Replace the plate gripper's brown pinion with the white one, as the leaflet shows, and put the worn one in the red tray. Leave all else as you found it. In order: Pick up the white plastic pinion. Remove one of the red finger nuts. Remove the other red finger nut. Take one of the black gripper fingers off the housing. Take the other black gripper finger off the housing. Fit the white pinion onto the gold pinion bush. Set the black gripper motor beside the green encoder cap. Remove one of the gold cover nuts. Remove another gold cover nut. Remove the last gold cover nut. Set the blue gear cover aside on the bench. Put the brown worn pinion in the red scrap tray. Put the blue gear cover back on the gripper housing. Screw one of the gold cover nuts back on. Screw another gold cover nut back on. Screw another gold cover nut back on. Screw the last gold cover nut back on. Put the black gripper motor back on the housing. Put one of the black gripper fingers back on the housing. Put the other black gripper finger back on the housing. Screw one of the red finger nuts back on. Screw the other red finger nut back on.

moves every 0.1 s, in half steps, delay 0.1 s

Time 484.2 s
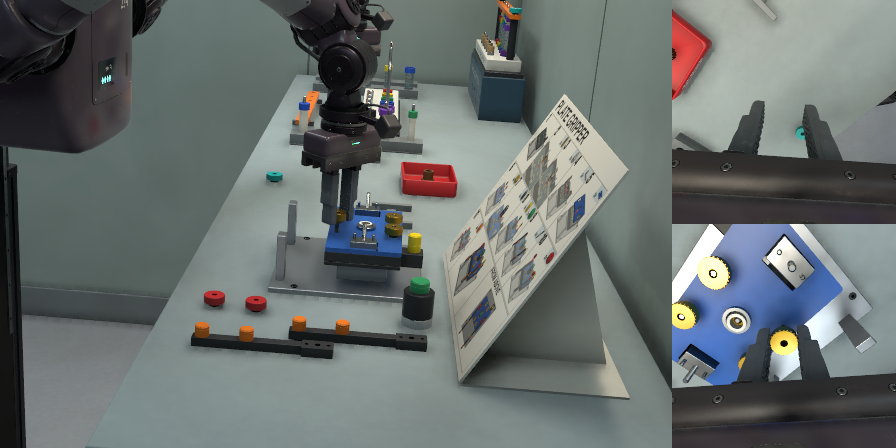C518 R508608587500600500430500428024e457507539 L509586683500600500417500444036e452510730

R498510498
R496510500
R496508500
R498498498
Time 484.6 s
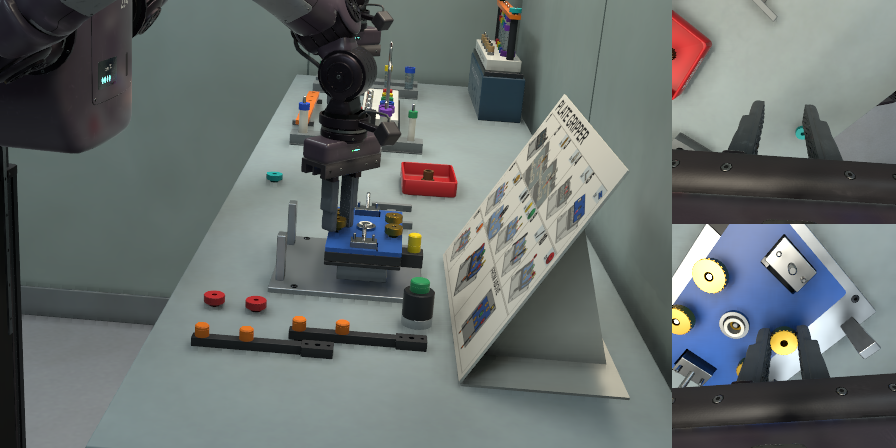C518 R508611587500600500430500428024e458508539 L509586683500600500417500444036e452510730

hold
hold
hold
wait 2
R498498500500546500500
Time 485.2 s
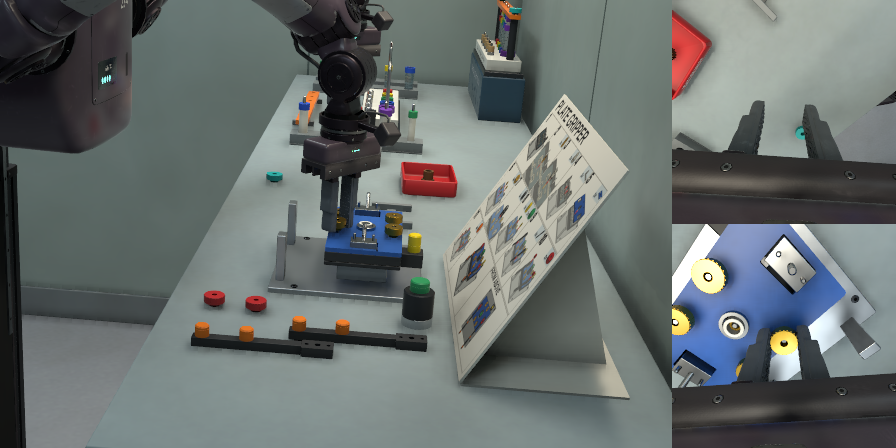C518 R508611587500600500430500428024e458508539 L509586683500600500417500444036e452510730

R498498500500592498500
R498498500500606498500
R498498500500608500500
R498498500500610498500
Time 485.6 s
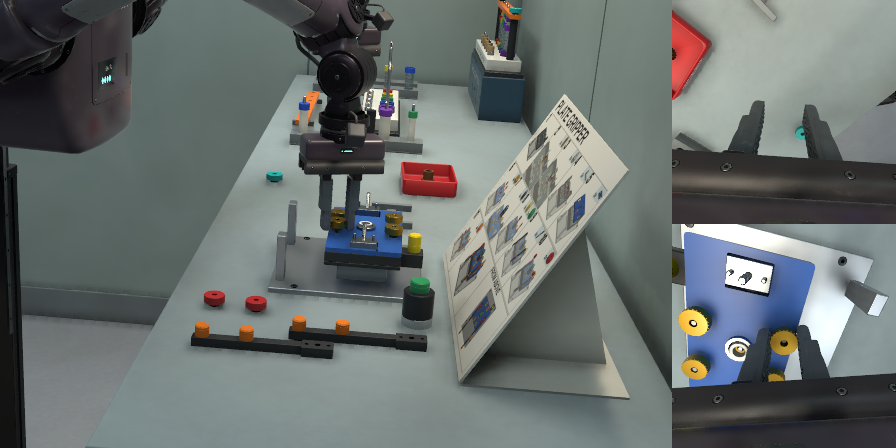C518 R508611587500600500401500485024e459512537 L509586682500600500417500444036e452510730

R498498500500610498500
R498498500500608498500
R498498500500608498500e506516496
R498498500500608498500e502500504
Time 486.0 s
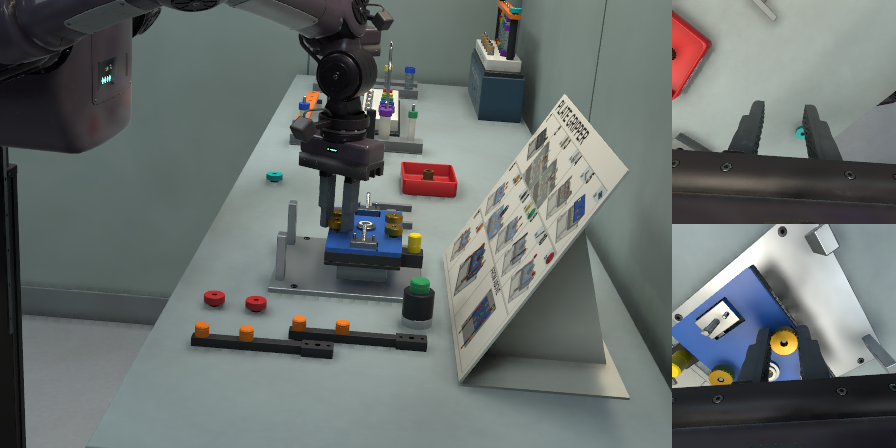C518 R507611587500600500423500564024e461518534 L509586682500600500417500444036e452510730

R500498500500608498500e502500504
R500500500500610498500e502498504
R500500498500610498500
R500500498500608498500e502502502
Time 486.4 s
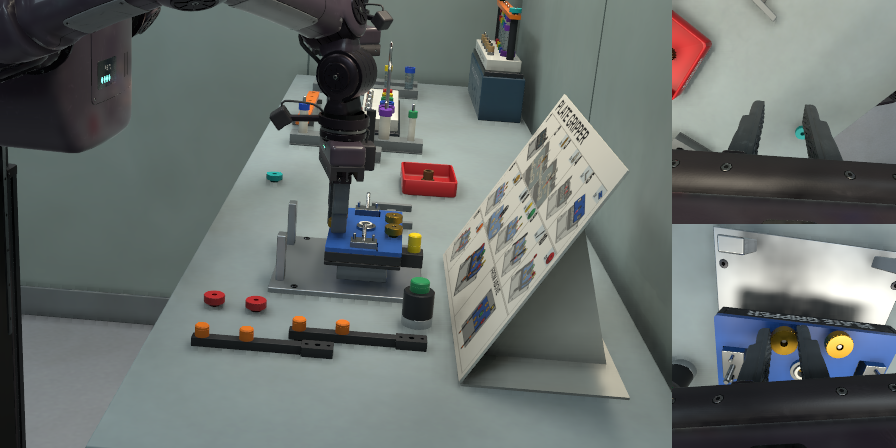C518 R507611587500600500496500600024e461518534 L509586682500600500417500444036e452510730

R500500498500610500500e502500504
R500500498500610500500e502498506
R500500498500608498500e502502502
R498500498500608498500e502498504
